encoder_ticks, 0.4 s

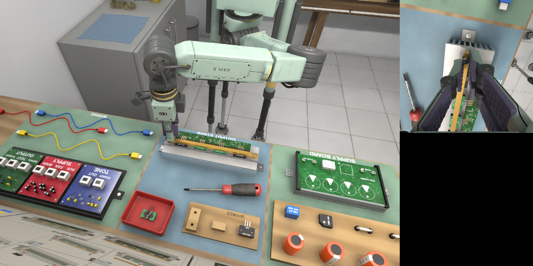R joints -45 106 74 102 71 101 12, 693 -70 78, 0 0 -100, -96 -29 0, 7. Torso joints 537. Camera 1102 182 622, -61 -24 -75, -36 93 -1
1533,3252,2895,3207,2854,3199,2190,7,537

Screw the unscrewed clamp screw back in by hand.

1542,3242,2892,3196,2867,3207,2796,0,537
